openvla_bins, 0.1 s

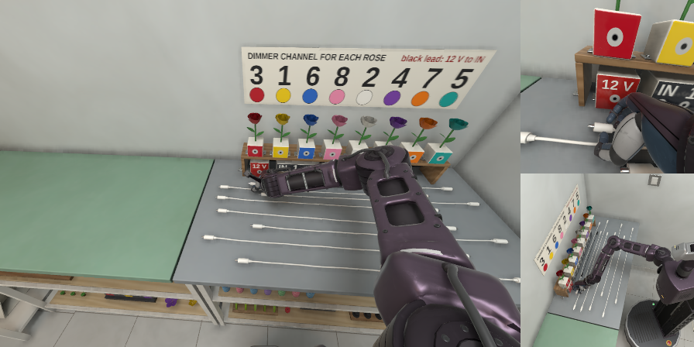R -19 44 752, -51 47 72, 38 -63 68, 9, tips 15 24 90, 15 55 91, 5 37 63, -8 34 56, -18 33 50. Base. Camera 544, 0 -73 -68

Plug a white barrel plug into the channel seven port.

128 128 128 128 128 128 15 128 132 128 128 124 128 128 128 128 128 128 128 128 128 128 128 128 128
